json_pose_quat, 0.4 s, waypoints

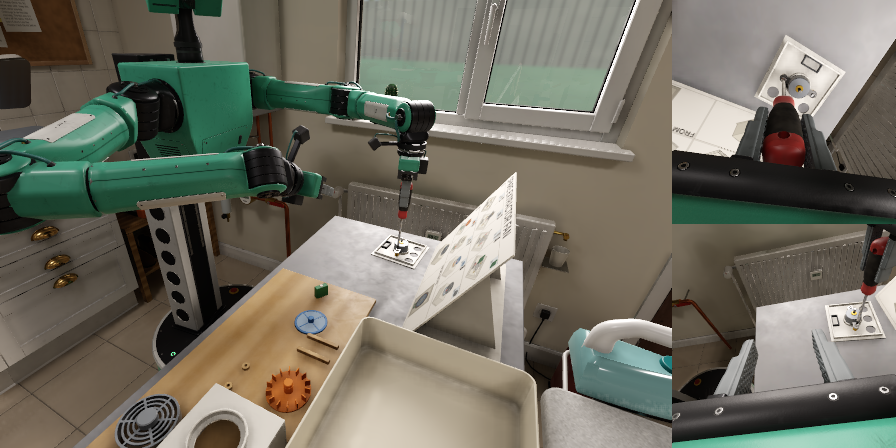R 539 -218 234, 11 88 -46, 99 -12 1, 56. L 726 -71 179, 0 -1 -100, -11 99 -1, 33. Base. Camera 810 -886 525, -28 84 -47, 94 33 3
{"right": {"position": [0.539, -0.218, 0.234], "rotation": [0.343, -0.639, -0.567, -0.391], "gripper": 0.056}, "left": {"position": [0.726, -0.071, 0.179], "rotation": [0.000, -0.056, 0.998, -0.003], "gripper": 0.033}, "base": [0.000, 0.000, 0.000]}

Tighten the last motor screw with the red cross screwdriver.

{"left": {"position": [0.726, -0.071, 0.185], "rotation": [-0.001, -0.054, 0.999, -0.002], "gripper": 0.000}}
